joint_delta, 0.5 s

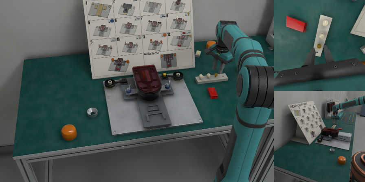R joints 18 2 108 0 70 47, 629 -183 66, 0 0 -100, 91 42 0, 28. Base. Camera -447 483 1035, 71 -17 -68, -23 -97 1

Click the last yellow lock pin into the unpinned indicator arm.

R500506518500476500500 B500500500
